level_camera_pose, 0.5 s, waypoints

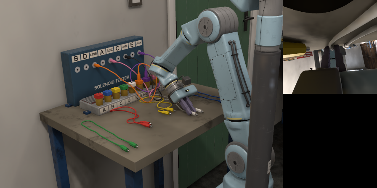R 150 490 1125, 47 70 -53, 74 0 67, 11. Camera 504, -2 34 94, 100 5 0
R537622531547570447574500567011

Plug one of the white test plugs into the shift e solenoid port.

R537616531544574449577498564006
